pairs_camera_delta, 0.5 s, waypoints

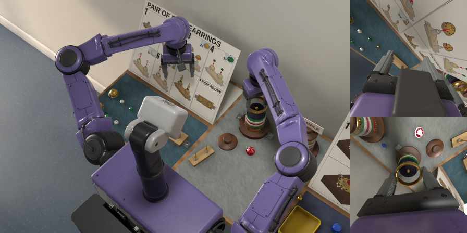R 272 -44 1579, 7 56 83, -94 31 -14, 67. L 13 -152 1644, 6 56 83, 100 -3 -6, 80. Base. Camera 1445, -7 -56 -83

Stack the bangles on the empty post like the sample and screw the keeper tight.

R: position x=+3 y=+19 z=+26 rotation rx=-0.1 ry=+0.0 rz=-0.1 grip=-5 | L: position x=+0 y=+0 z=+0 | base forward=+0 left=+0 turn_left=+0.0
